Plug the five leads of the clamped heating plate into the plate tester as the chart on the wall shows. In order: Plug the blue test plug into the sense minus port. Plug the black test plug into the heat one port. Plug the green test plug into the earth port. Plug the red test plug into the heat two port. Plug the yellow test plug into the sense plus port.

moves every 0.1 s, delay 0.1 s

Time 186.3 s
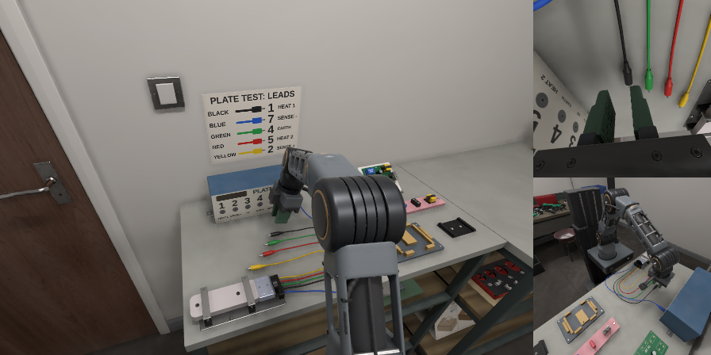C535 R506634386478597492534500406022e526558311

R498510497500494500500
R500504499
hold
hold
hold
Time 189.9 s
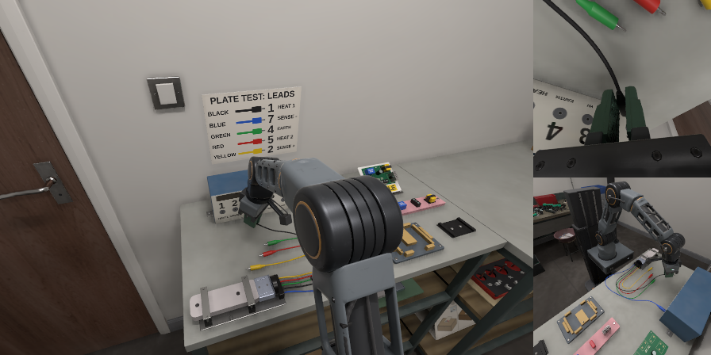C535 R484632383481597512445500416012e519553302

R470501501500534500500
R471504505500532500500
R473507508500528500500
R479509510500520500500
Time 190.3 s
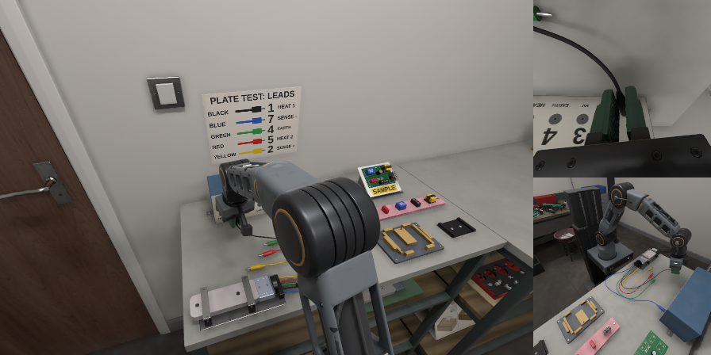C535 R472633383489597520413500452012e513555302

R487509511501511501500
R495505508501505501500
R498501503
hold
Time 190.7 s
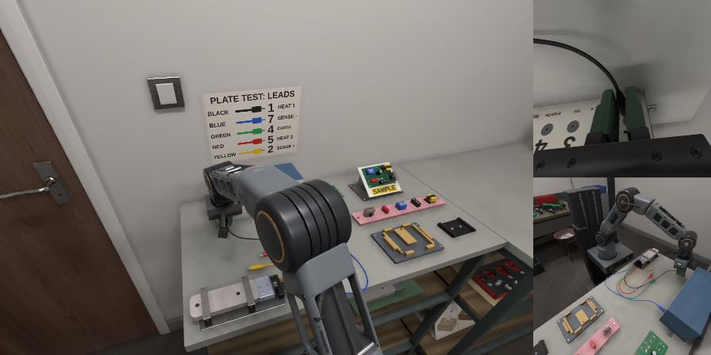C535 R465636387493597522405500470012e508559307

hold
R499501502
R498501504499499499500
R497501506
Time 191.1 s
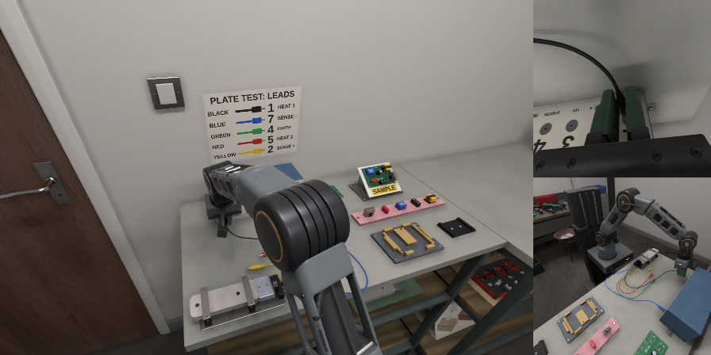C535 R465636388493597522405500470012e508559307

R497500507
R497500508
R497500510501500501500
R496501511
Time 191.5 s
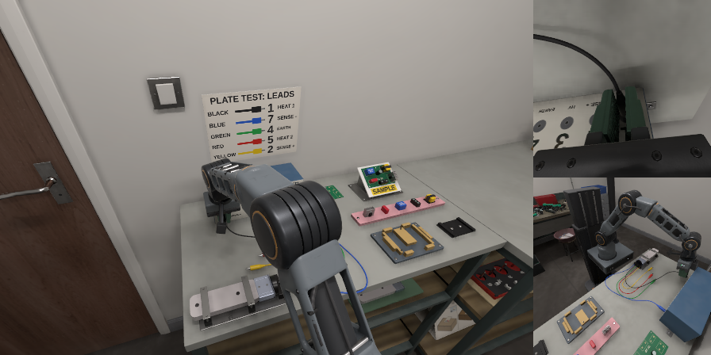C535 R464636391494597521405500470012e506562310

R496501511
hold
hold
R498500505
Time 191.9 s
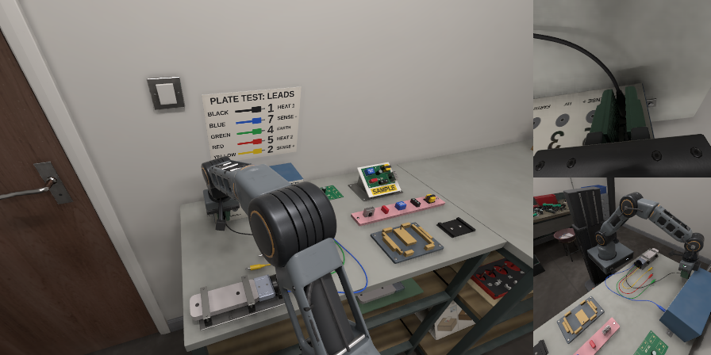C535 R463636393493598521405500470012e505564312

R498500505502500501500
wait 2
R499500502
R500500499501500500500
R500500498
hold
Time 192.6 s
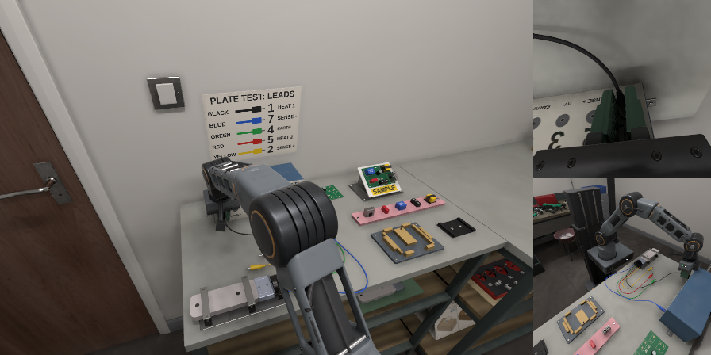C535 R463636393493597522405500470012e506563311

hold
R501500499499499500510
hold
hold
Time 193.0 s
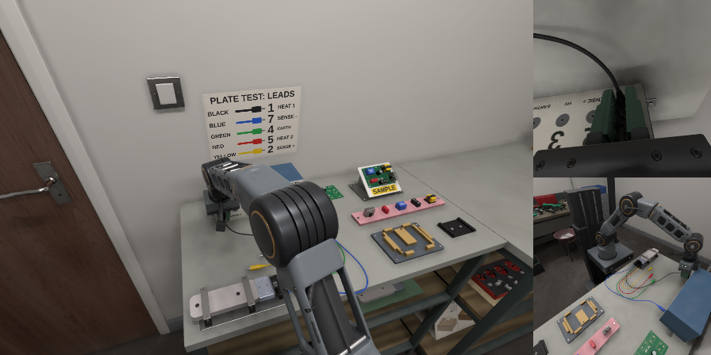C535 R463636393493597522405500469012e506563311

hold
R500499499
hold
hold
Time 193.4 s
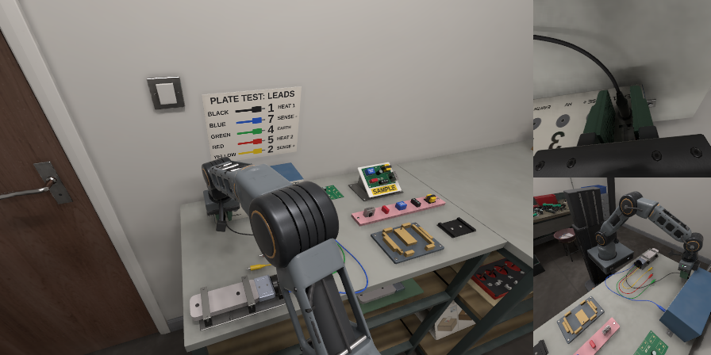C535 R463636392493597521405500469022e506563311

hold
R504491496500496500500
R510482491500491500500
R518479488500483501500
R524485488500475501500
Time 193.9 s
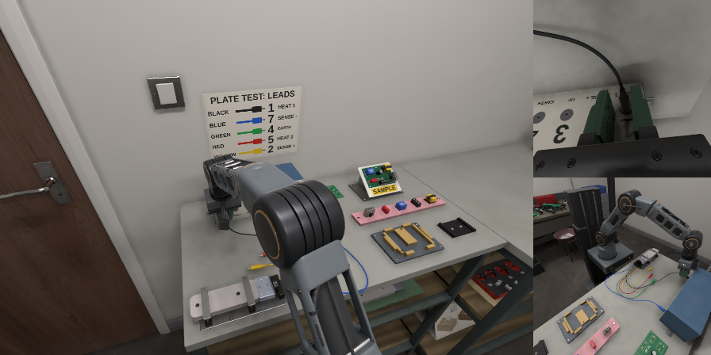C535 R465632390492597521407500463022e508560309

R528491488500470500500
R529495488500468500500
R530498489499466500500
R530500489499465500500
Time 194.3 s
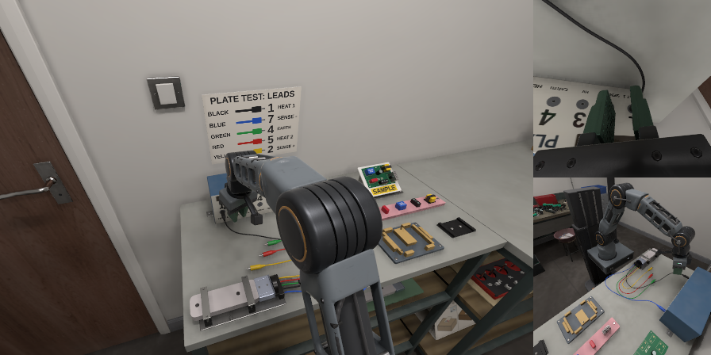C535 R476628385483597516429500429022e516554303

R530502490500466500500
R530503490500466500500
R530506490500466500500
R529508490500466500500
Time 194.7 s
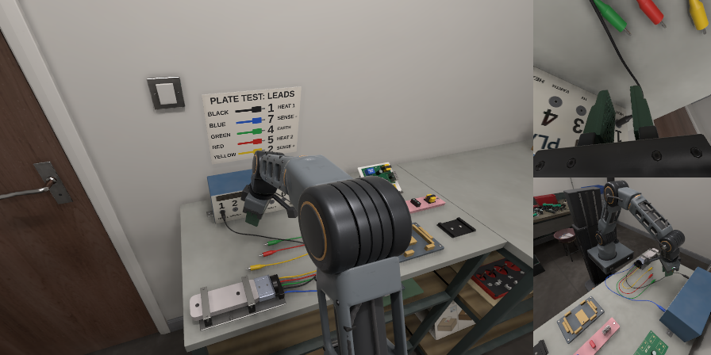C535 R489628381478597506473500404022e521552301

R528510491500468500500
R525513492499472500500
R518516494499480500500
R511515496500488500500
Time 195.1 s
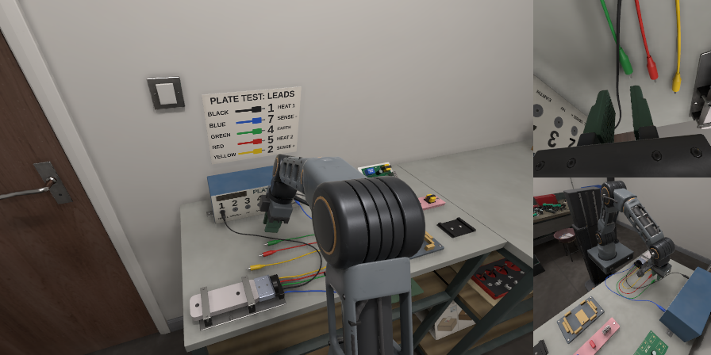C535 R501633377477597495519500402022e525553302

R505510498
hold
hold
hold
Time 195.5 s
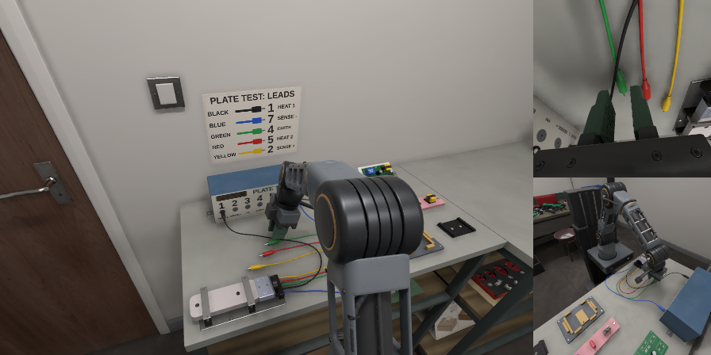C535 R504637376478597493529500404022e526553303

R490500497
R480501494
R474503492
R472504491
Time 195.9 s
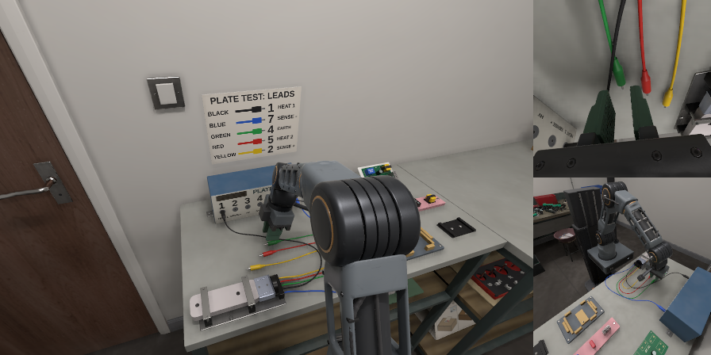C535 R498637374478597493529500404022e524553303

R472507491500499500500
R474511492
R487517496500500500500
R503520501
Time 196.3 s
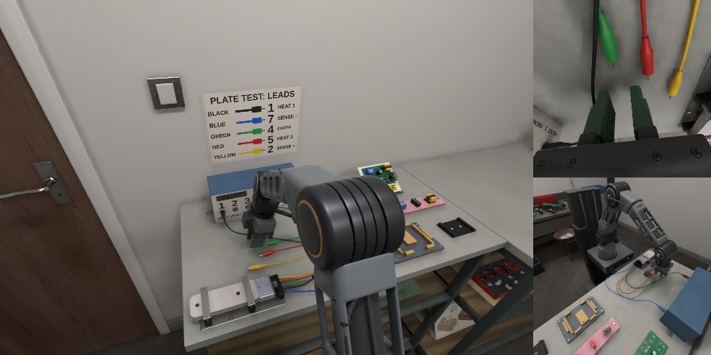C535 R487641371478597493530500405022e520553302

R518515506
R526506509
R529501510
R526501508
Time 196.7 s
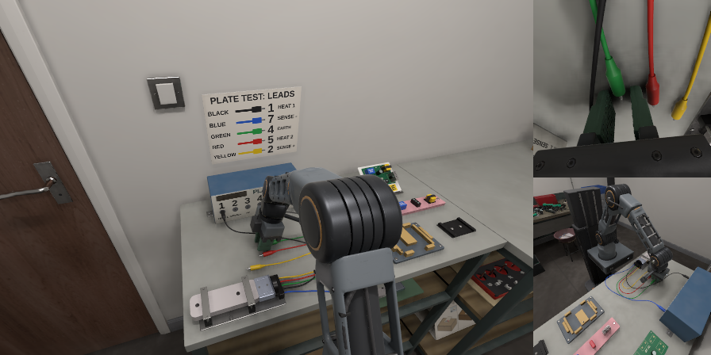C535 R495646373478597493530500404022e521555306

R520501506
R514500504
R507500502
R502500501
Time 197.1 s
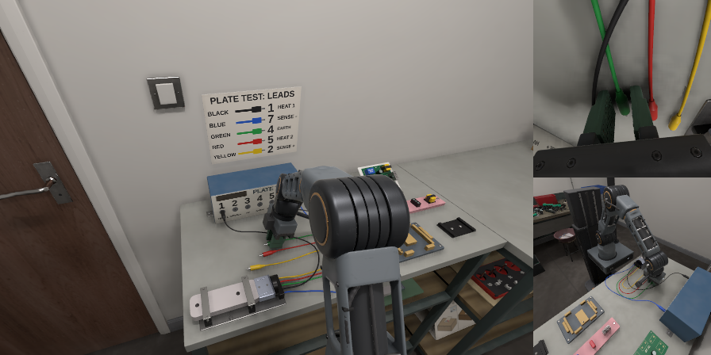C535 R503647376478597493530500404022e524556307

hold
R500500500500500500478
R500500500
hold
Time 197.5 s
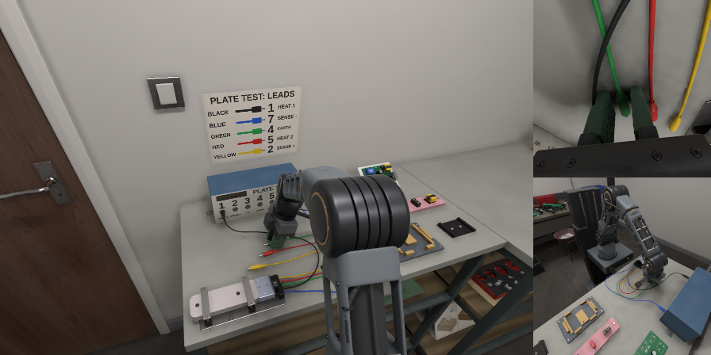C535 R503647376478597493530500404021e525556307

hold
hold
hold
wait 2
R500487501500502500500
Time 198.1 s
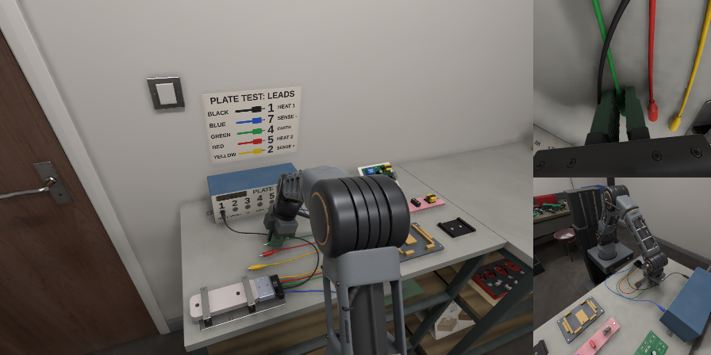C535 R503647376478597493530500404011e525556307

R499474502500505500500
R498466505500513500500
R496467508500522500500
R495474510500530500500
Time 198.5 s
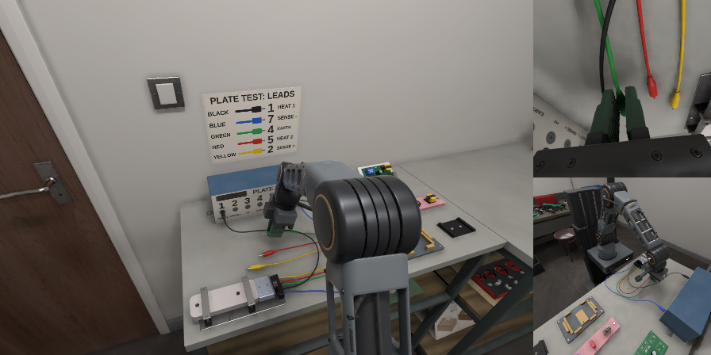C535 R502636377477597496516500401011e525554303

R494483511500534500500
R494492512500535499500
R495497512500536499500
R495500512500536500500
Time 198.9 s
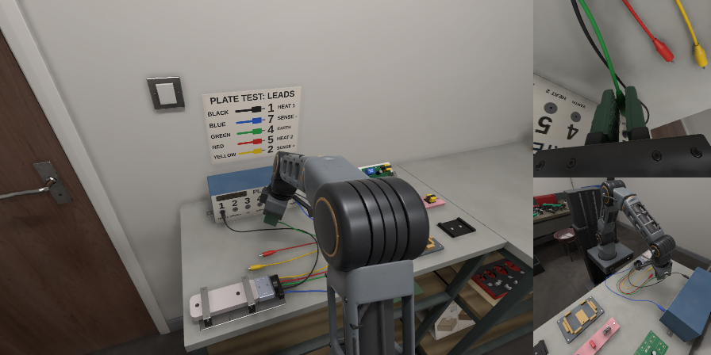C535 R500629382479597507467500406011e525552300

R495502513501536500500
R495505514501536500500
R494506515500535500500
R494507517500533500500
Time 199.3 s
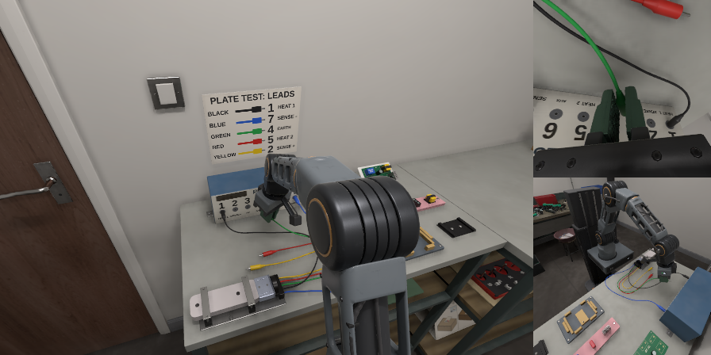C535 R498631388485597518424500435011e523553301

R493510519500530500500
R493511519501520500500
R495510516501511500500
R497506509500505500500
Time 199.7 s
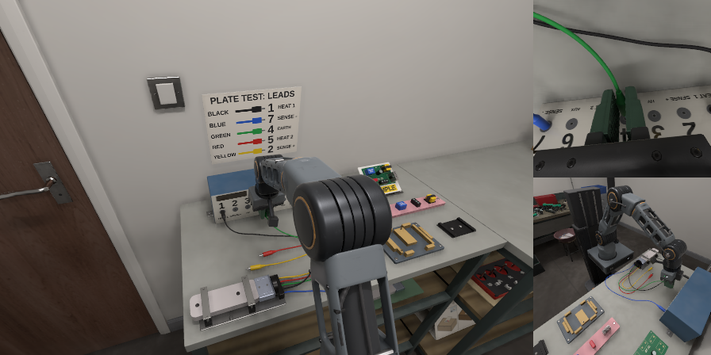C535 R495635395493597522406500467012e520556307

R499502503
hold
hold
R500500503
R500501506
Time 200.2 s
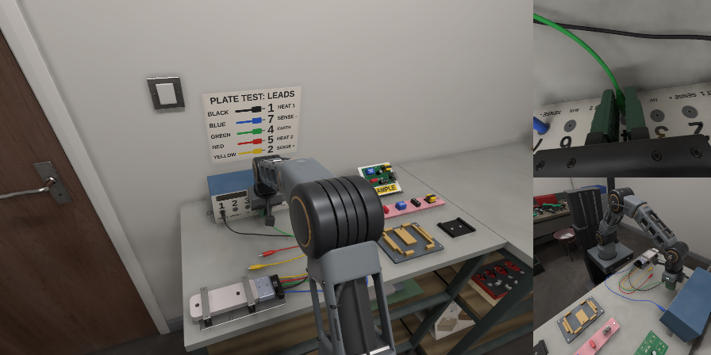C535 R494636397493597522405500470012e519558310

R499501507
R498500508501500500500
R497500509
R497500510
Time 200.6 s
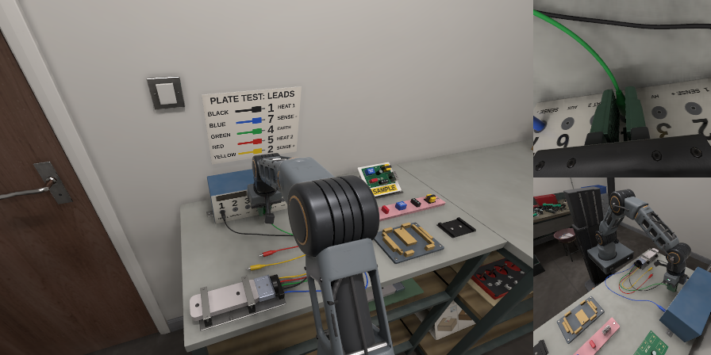C535 R494636400493597522405500470012e518560312

R496500512502500501500
R496500512
R496500511
hold
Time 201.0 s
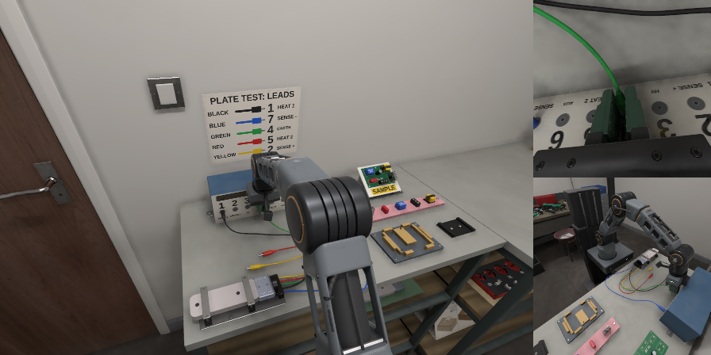C535 R493636403493597522405500470012e518562315

hold
R499500503502500501500
R500500499501500500500
R501500498
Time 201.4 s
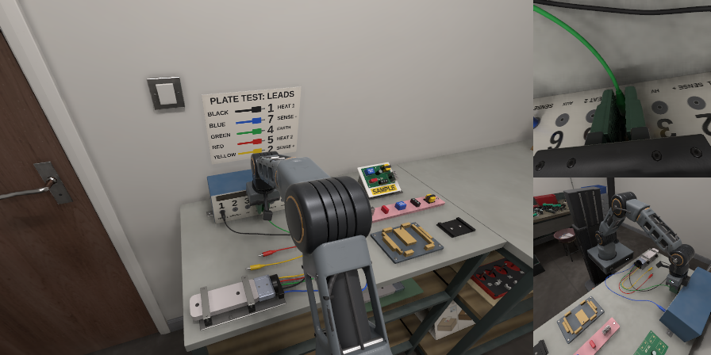C535 R493636403493597522405500470011e518562314

hold
hold
R500499498500500500511
hold
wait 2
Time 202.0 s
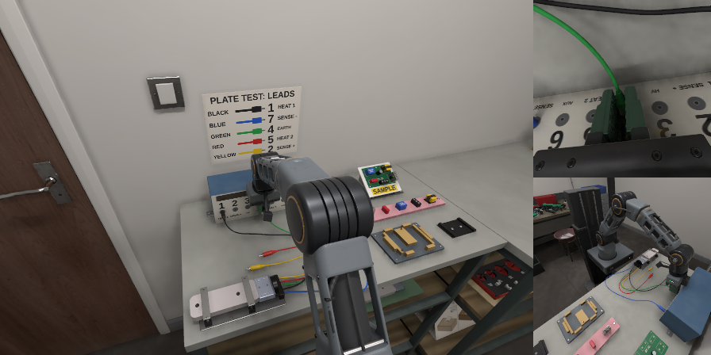C535 R493636402493597523405500470011e518561313

hold
R500500500
hold
hold
R502491494500496500500
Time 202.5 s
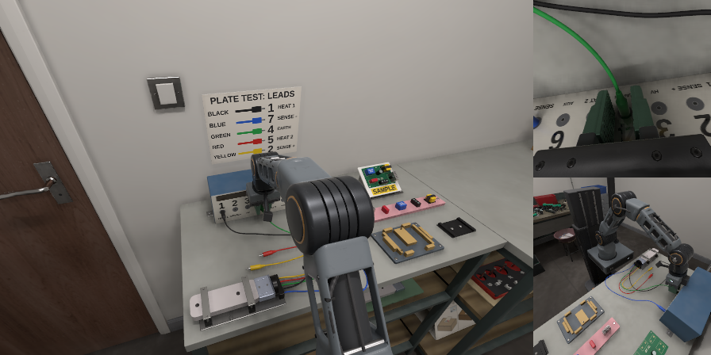C535 R493636402493597523405500470022e518561313

R503482487500491500500
R505479480500482500500
R505485476499474500500
R505491474499468500500
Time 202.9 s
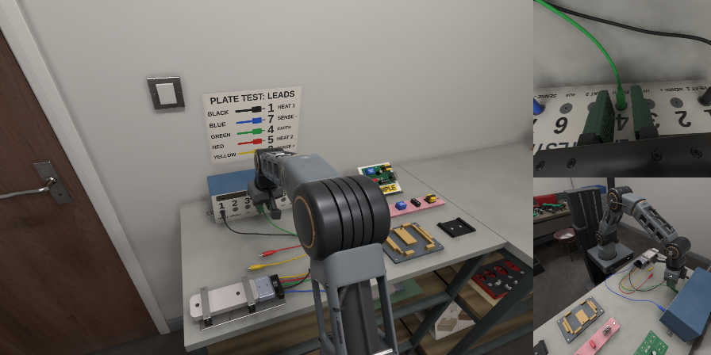C535 R495629396489597521412501452022e520557308

R504495474499466500500
R504498475500465500500
R504500475500465501500
R504502475499465500500
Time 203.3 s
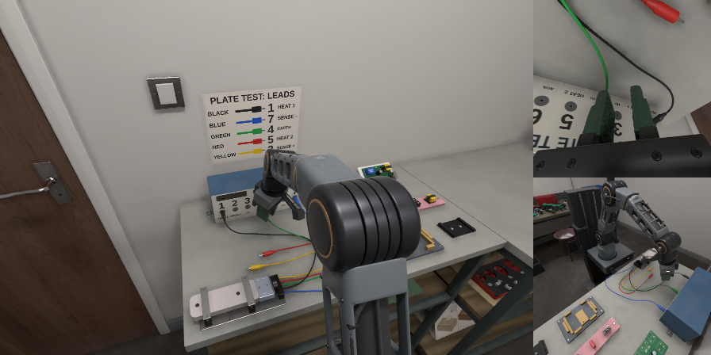C535 R496628385481597513446501416022e523552301

R504504475499465500500
R504505476500465500500
R505507476500465500500
R504510477500467500500
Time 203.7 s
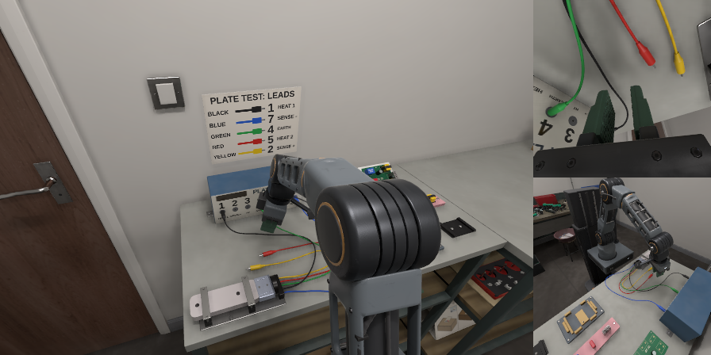C535 R498630374477597502494501400022e525550297

R504513479500471500500
R503515486499480500500
R502515492499488500500
R501511496
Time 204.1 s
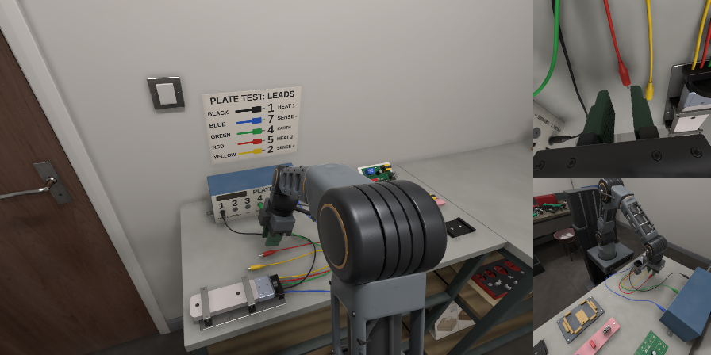C535 R499635367478597493531500405022e525550295

R500504499500498500500
R500500500
hold
R500501500
R500507500
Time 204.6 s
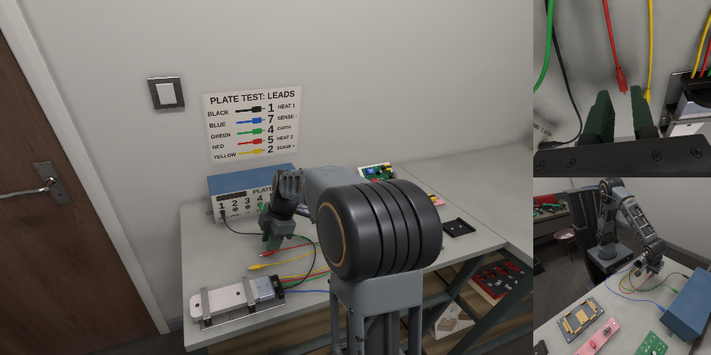C535 R500637366478597492534500406022e525550296

R500514500500501500500
R500518500
R500520500
R500515500
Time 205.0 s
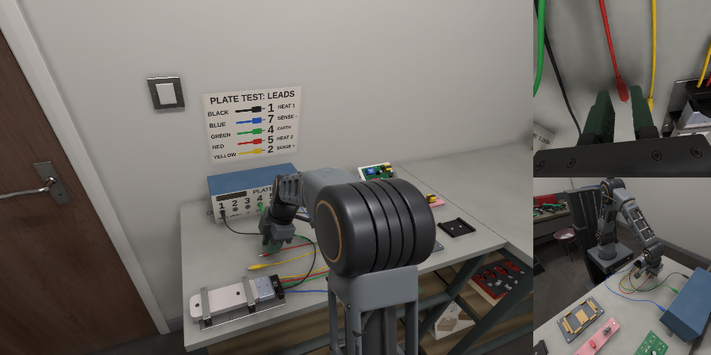C535 R500642366478597492533500406022e524551298

R500509500
R500504500
hold
R500500500500500499478
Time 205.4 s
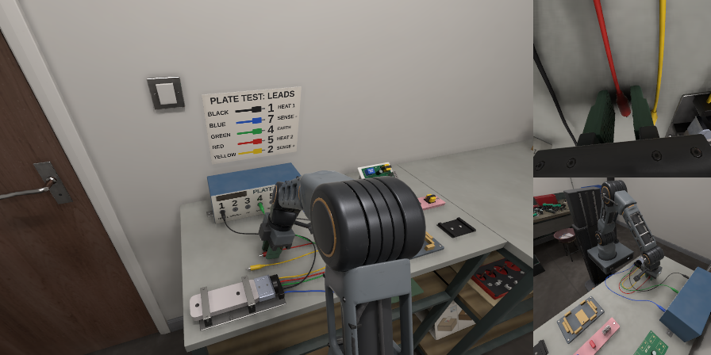C535 R499647366478597492533500406022e524552301

hold
R500500500500500500500
hold
hold
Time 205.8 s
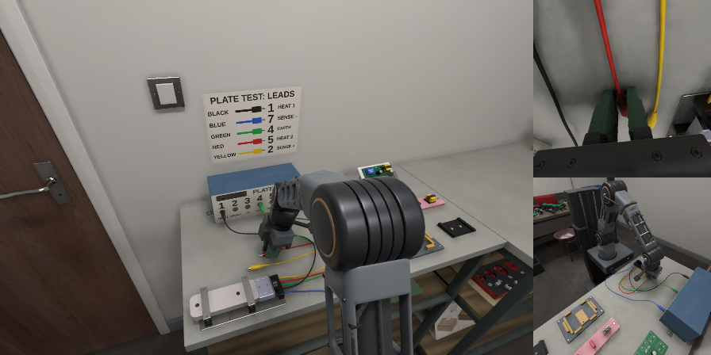C535 R499647366479597492533500406012e524552301

hold
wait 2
R501488502500503500500
R501476505500508500500
R502471510501517500500
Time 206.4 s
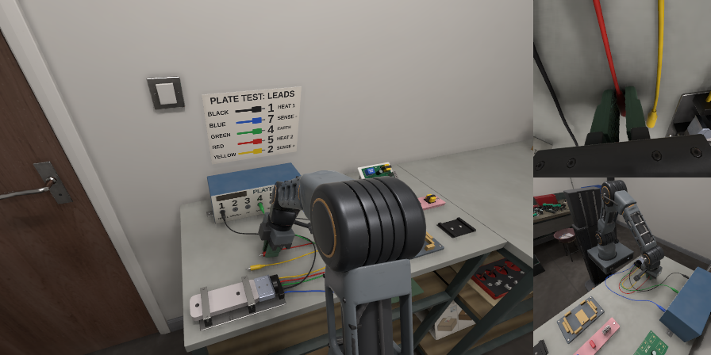C535 R500645366478597493532500405011e524552300

R503475516500526500500
R505481519500532500500
R505487521500534500500
R505492522500535500500
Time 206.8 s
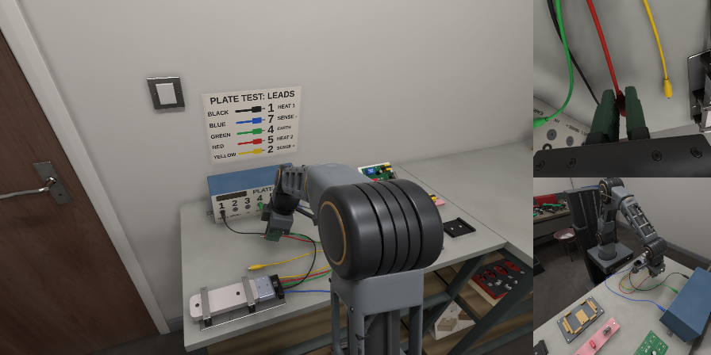C535 R501634372477597501498500400011e525550296

R506496522500536500500
R506498521501536499500
R506499522501536499500
R505500524500535500500
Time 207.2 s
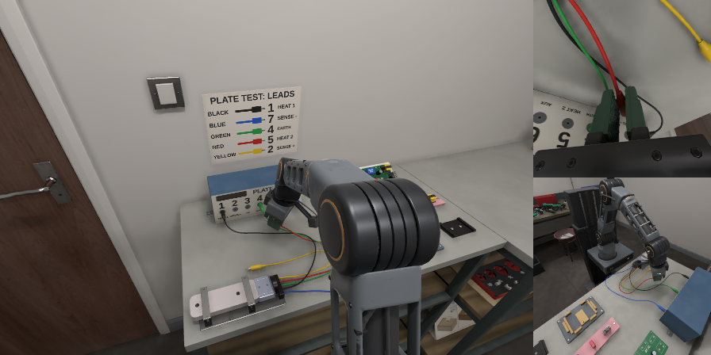C535 R503632381481597512447500415012e525551298

R505501525500535500500
R504504526500533500500
R502507527501529500500
R499509524501520500500
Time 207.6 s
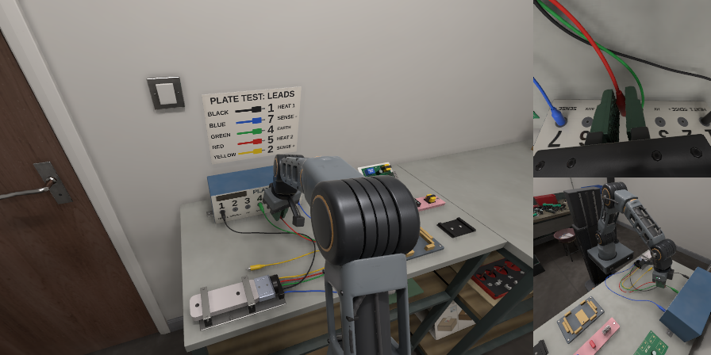C535 R506633392489597520413500451012e524554304

R498509519500512500500
R498505510
hold
hold
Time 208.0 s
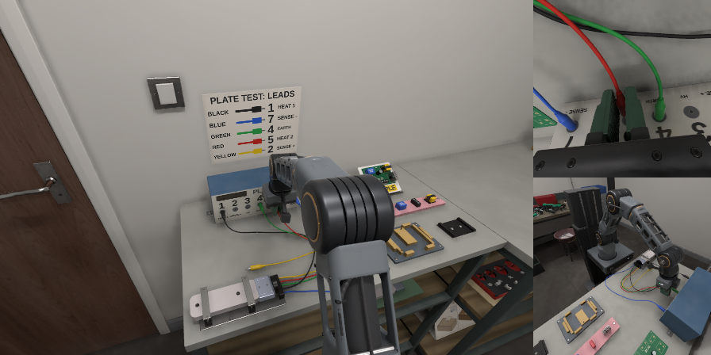C535 R505636400493597522404500470012e523558311

hold
R499501502
R498501505
R498501507
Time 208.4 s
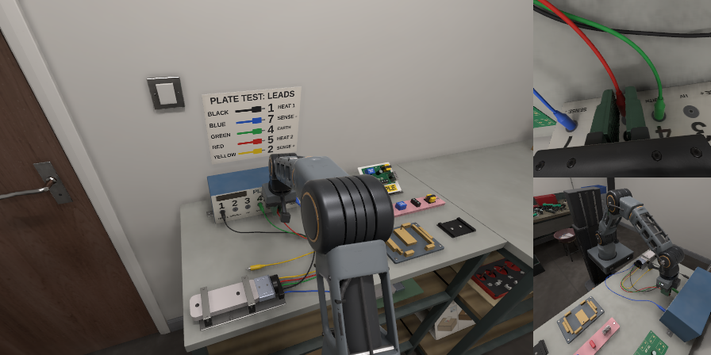C535 R505636400493597522405500470012e523559311

R498500508
R497500508
R497500509
R497500511501500500500
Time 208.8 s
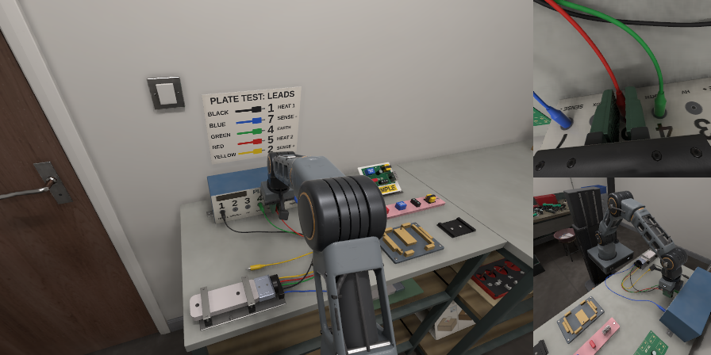C535 R504636403493597521405500470012e522561314

R497500511502500500500
R497500510
hold
hold
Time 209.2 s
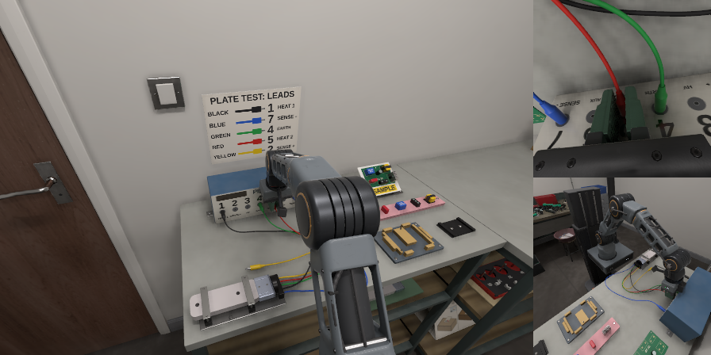C535 R503636406494598521405500470012e521562316

R500500502
R501500499501500500500
R501500498
hold
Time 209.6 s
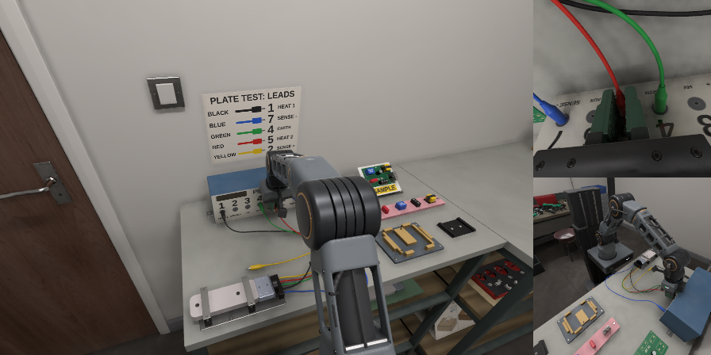C535 R503636405494597522405500470011e521562315

hold
R500500498499500500510
hold
hold
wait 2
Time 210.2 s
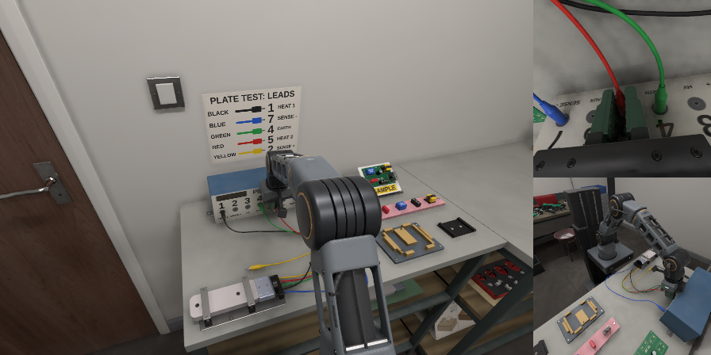C535 R503636405494597522405500470016e521562315

hold
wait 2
R500490493500497500500
R500482485500492500500
R497480475500483500500
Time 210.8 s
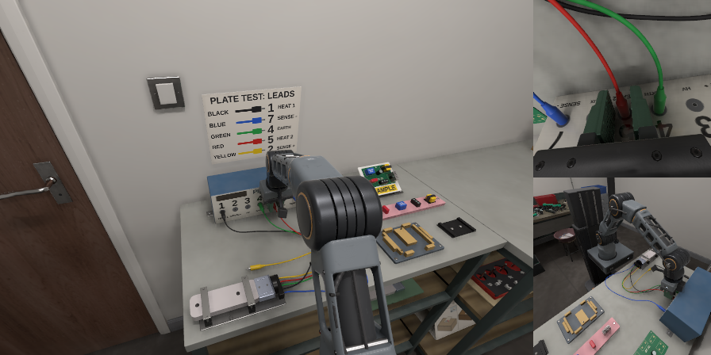C535 R503635404493597521405500469021e522561314

R494485468500476500500
R492490464500471500500
R491494463500468500500
R490499463499467500500
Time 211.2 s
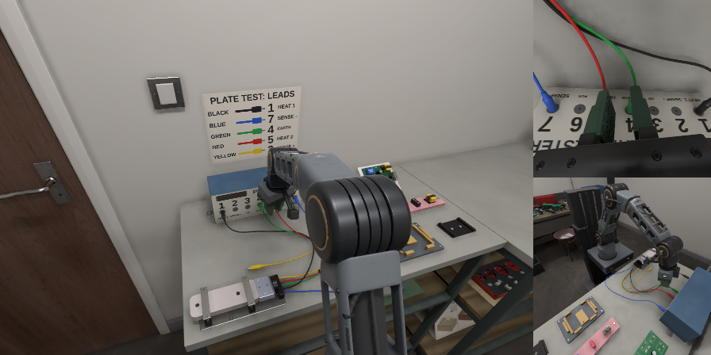C535 R501628391487597519420501440021e523553303

R490501463499467501500
R490502463499467501500
R490504464499467500500
R490506464499467500500
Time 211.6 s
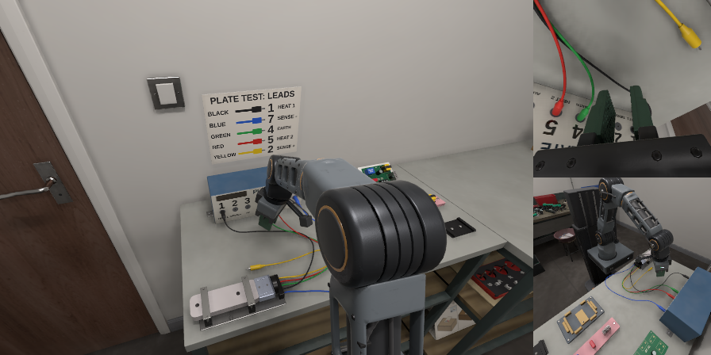C535 R497628376479597510457501410021e525549294

R490507464500467500500
R491510466500469500500
R493513470499473500500
R495516480499481500500
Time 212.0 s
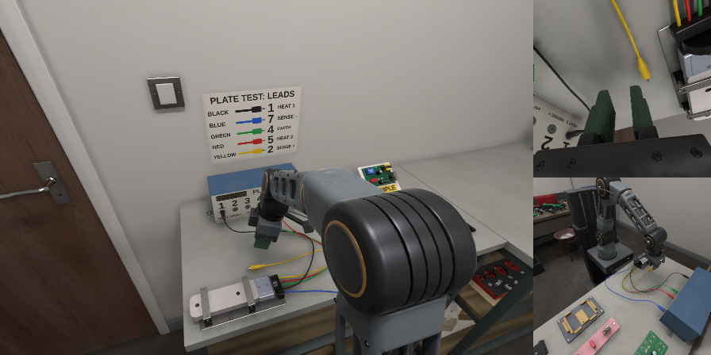C535 R493631360477597500504501400021e525547287

R497515488499489501500
R499510494
R500503499500499500500
hold
